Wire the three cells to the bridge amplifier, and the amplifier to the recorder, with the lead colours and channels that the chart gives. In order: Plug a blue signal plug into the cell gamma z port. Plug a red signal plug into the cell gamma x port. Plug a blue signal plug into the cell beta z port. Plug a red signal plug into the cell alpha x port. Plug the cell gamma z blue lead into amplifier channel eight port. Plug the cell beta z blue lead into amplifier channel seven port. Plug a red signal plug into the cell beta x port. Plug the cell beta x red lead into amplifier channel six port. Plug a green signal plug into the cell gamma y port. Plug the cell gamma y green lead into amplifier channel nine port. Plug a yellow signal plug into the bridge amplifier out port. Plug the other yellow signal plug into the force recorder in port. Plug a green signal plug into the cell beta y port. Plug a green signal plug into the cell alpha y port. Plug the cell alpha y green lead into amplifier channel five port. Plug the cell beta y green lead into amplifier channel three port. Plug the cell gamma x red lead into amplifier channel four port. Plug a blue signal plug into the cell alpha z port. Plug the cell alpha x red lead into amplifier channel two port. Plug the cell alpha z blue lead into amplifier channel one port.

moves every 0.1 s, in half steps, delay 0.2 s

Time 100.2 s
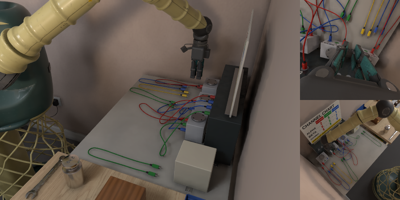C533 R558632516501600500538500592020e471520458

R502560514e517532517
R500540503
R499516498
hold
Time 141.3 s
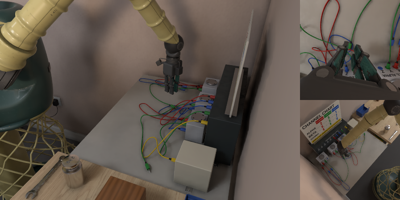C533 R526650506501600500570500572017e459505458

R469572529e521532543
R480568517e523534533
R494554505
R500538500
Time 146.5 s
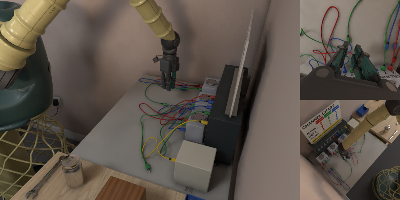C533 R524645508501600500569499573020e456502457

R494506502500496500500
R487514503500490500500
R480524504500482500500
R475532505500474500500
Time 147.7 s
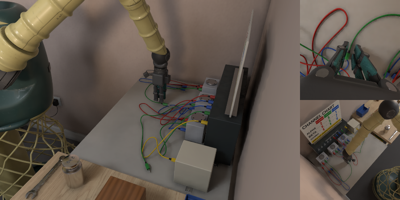C533 R514667511501600500541500591020e464512461

R510512494
R516504491
R513500494
hold
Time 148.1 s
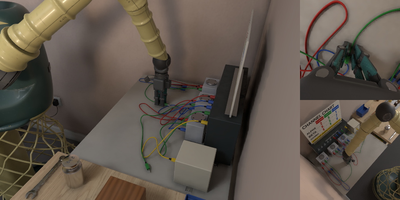C533 R516671510501600500541500591019e466515462

hold
hold
R500500500
hold
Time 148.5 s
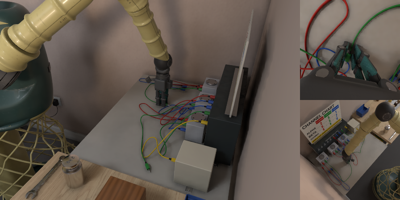C533 R517671509501600500541500591019e467515461

hold
R500500500500498500480
hold
R500500500500500500500
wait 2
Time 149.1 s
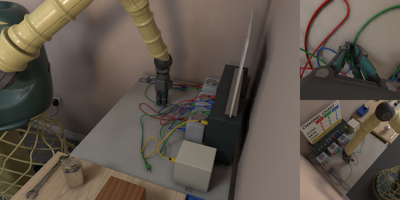C533 R517671509501600500540500592013e467515461

hold
R484498506
R471498512
R463494516
R465484514
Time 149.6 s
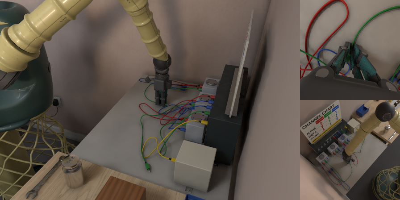C533 R515671510501600500540500592013e466515462

R481460508e478472487
R500436500e476466463
R530430482
R556438467
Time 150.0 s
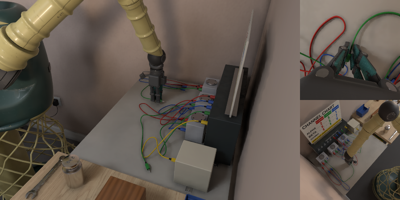C533 R510665512502600500540500591013e462510464

R575454459
R583462455500498500500
R583464455
R583464455e516518452
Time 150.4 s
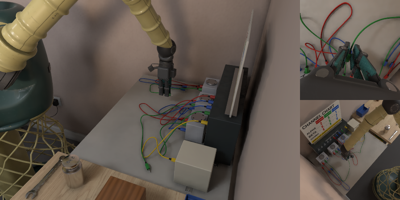C533 R524652504501600500540500592013e461508449

R580464455e516520454
R582466454e516522460
R583464455
R581464457499498498500
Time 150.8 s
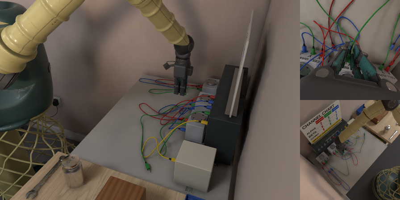C533 R542644494501600500539500592013e465512439

R577468458
R570470461
R552476471
R534484481
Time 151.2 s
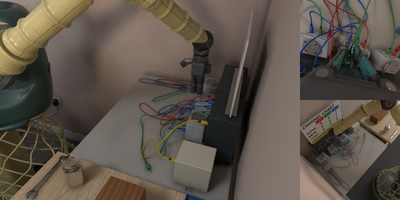C533 R557637485501600500539500592013e467516435

R516492491
hold
hold
hold
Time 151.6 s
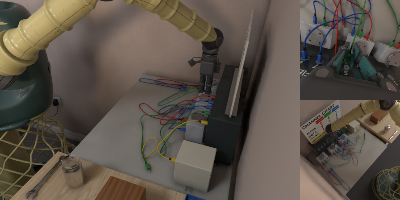C533 R563635481501600500539500592013e469519433

R501500502
R507500502
R510500502
R510498502
R508500501e508510493
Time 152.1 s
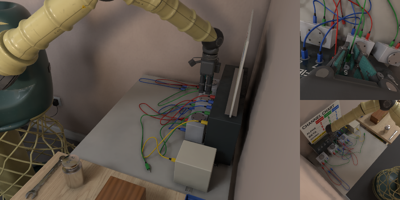C533 R564635481501600500539500592013e470519434

R510500499e506512492
R510500497e506508498
R510498499e503506500
R509498498e504506499
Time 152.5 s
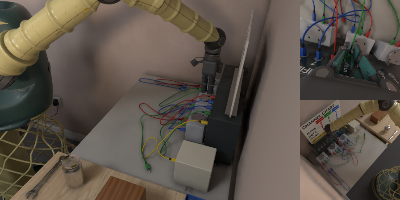C533 R566635481501600500539500592013e471522433

R510498497e503506500
R513498494e504504502
R515498495
R515498495
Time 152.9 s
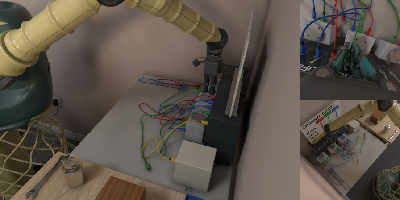C533 R568635481501600500539500592013e472523433

R516500494
R516500494
hold
hold
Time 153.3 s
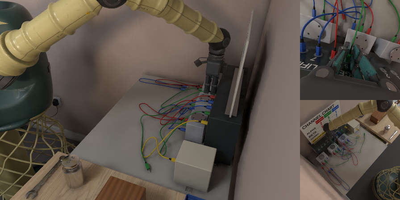C533 R569635480500600500539500592013e473524434

R503498500
R498498501
hold
R498498501
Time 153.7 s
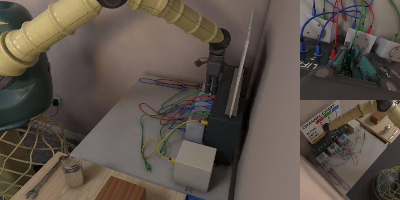C533 R569635480501600500539500592013e473524434

hold
hold
R498498501500500500510
R498498501500500500507
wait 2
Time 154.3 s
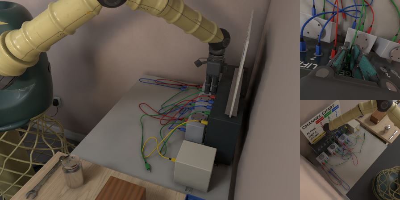C533 R569635480501600500539500592013e472523434

R498494501
R499476498
R493460492
R480450477500504500500
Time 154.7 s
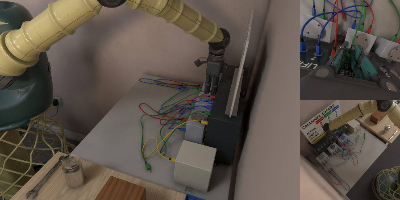C533 R569634480501600500539500592020e472523434

R465458456500512500500
R450480435500520500500
R439500420500524500500e456460440
R437506417500524500500
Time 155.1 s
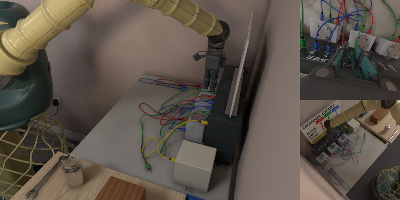C533 R565625475501600500542500591020e467516429

R437506414500524500500
R435504418500522503500
R434504417500524503500e452470447
R436506416498524501500e450470448
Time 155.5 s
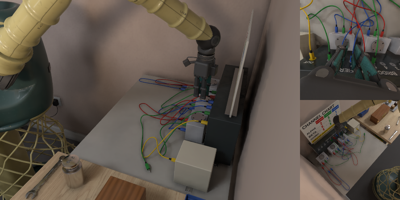C533 R552626458502600500557499582020e456507417

R437506414498524501500
R437506417498522501500
R435506418498522501500
R434506417498524501500e446478459
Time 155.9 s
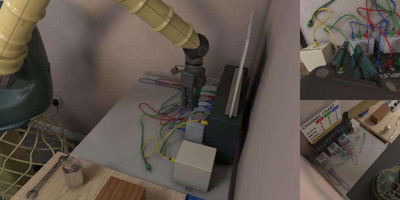C533 R536628437501600500572499569020e443499404

R436504416498524501500
R437506414498524501500
R437506417498524501500
R437506417500524500500e449484465
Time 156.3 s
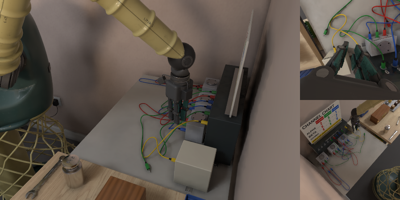C533 R524630422501600500582499557020e434496398

R437506417498524501500e449486465
R441508422498526501500
R451520434498522501500
R464548455498512501500
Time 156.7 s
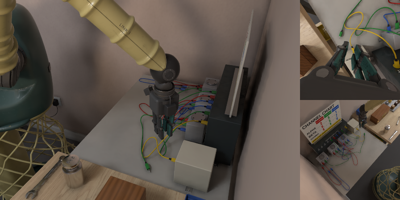C533 R510631404501600500591499541020e422492390

R479564473e526522488
R492558488
R500538497
R497516503
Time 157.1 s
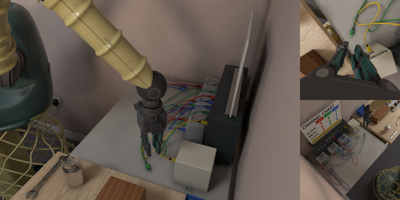C533 R502642393501600500595499532020e423494386

hold
hold
hold
hold
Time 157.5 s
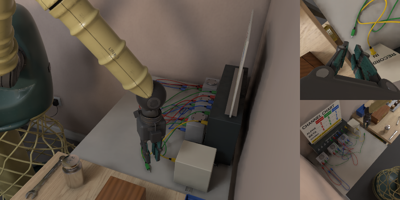C533 R501645393501600499595499532020e425495387

R499508511
R494520524
R487538537
R485554547
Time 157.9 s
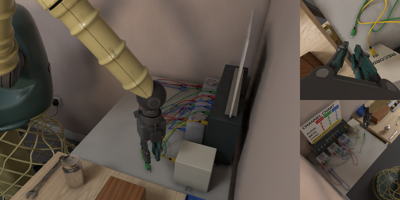C533 R501647394501600499595499532020e427496388

R484566546e553522528
R487572537
R491566523502498499500
R497554508
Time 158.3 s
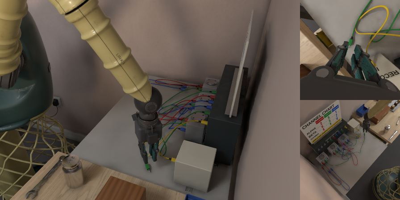C533 R499657402501600499595500532020e435498394

R498538504
R498524504
R495510512
R494502518
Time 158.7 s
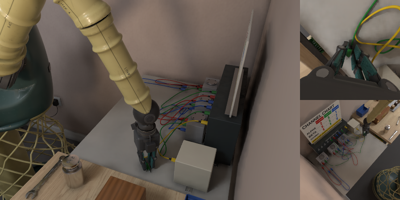C533 R498670405501600500595499533020e445505398

R495498515
hold
hold
R499500498
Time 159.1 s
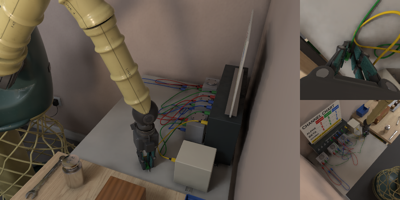C533 R497671408501600499594499533020e446504400

hold
hold
R495500504500502500500
R491500505500504500500
